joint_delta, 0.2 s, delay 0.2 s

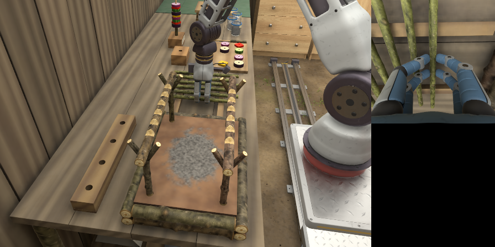R joints 37 35 118 0 27 -129, 673 -291 831, 0 1 -100, -2 100 1, 9, tips 19 -12 146, 18 13 147, -18 11 147, -18 -14 146. Torso joints 397. Camera 590 629 1435, 12 -78 -62, -99 -16 0

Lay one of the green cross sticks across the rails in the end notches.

R500479499500522500491t500515493i500476488m500476488r500523489
